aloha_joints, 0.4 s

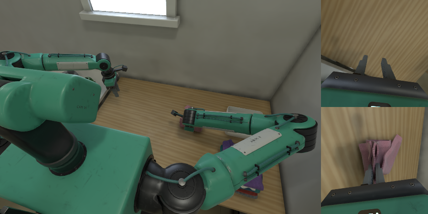R joints 87 51 -119 123 38 -62 2, 535 -230 61, 49 0 -87, 87 -1 49, 7. L joints 100 48 -110 106 97 -72 -15, 564 223 174, -1 -10 -99, -94 -33 5, 38. Torso joints 628. Base. Camera -28 -255 871, 60 22 -77, 28 -96 -5
[1.743, 0.837, -1.916, 1.854, 1.689, -1.251, -0.257, 0.35, 1.514, 0.891, -2.069, 2.144, 0.655, -1.089, 0.031, 0.07, 0.628, 0.000, 0.000, 0.000]

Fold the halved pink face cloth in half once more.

[1.742, 0.837, -1.916, 1.854, 1.689, -1.251, -0.256, 0.35, 1.423, 0.906, -2.083, 2.190, 0.434, -1.131, 0.144, 0.04, 0.628, 0.000, 0.000, 0.000]
